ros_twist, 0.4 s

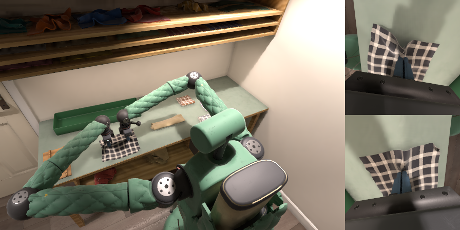R 604 278 43, 2 0 -100, -100 1 -2, 2. L 605 406 45, 2 0 -100, 100 -1 2, 2. Base. Camera -263 420 1045, 64 -36 -68, -45 -89 4

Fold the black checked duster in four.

right_twist: {linear: {x: 0.027, y: -0.077, z: 0.096}, angular: {x: 0.01, y: -0.23, z: -0.01}}
right_gripper: {position: 0.001}
left_twist: {linear: {x: 0.029, y: -0.076, z: 0.095}, angular: {x: -0.02, y: -0.24, z: 0.00}}
left_gripper: {position: 0.000}
cmd_vel: {linear: {x: 0.000, y: 0.000}, angular: {z: 0.000}}
